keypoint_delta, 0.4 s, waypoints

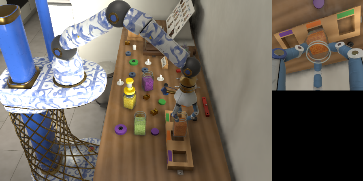R 206 787 793, 0 100 0, 76 -1 64, 45, tips 0 -31 146, 29 17 147, -23 14 146. Base. Camera 943, 1 63 77, 100 -1 0

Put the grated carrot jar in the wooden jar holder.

R496515497510500511488501491t500522491i471483486m526487487 B500500500
